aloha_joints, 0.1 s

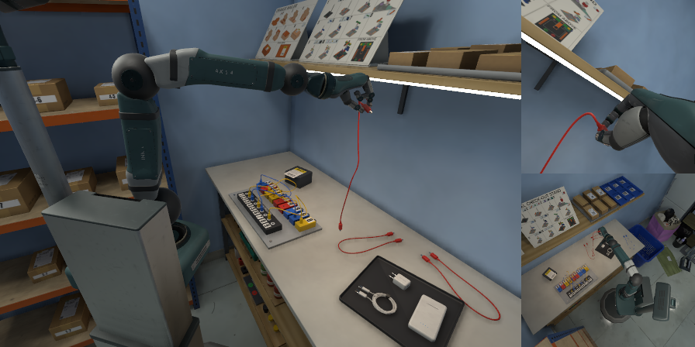R joints 64 -3 102 4 12, 343 -525 583, 39 -52 -76, 19 -76 62, 1, tips 16 35 124, 16 57 125, 7 45 63. Torso joints 713. Base. Camera -438 -438 742, 86 25 -45, 26 -96 -3
[1.113, -0.052, 1.787, 0.065, 0.205, 0.01, 0.016, 0.035, 0.124, 0.016, 0.057, 0.125, 0.007, 0.045, 0.063, 0.713, 0.000, 0.000, 0.000]

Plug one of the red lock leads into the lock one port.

[1.114, -0.053, 1.787, 0.065, 0.206, 0.00, 0.017, 0.049, 0.120, 0.019, 0.042, 0.119, 0.007, 0.045, 0.063, 0.713, 0.000, 0.000, 0.000]
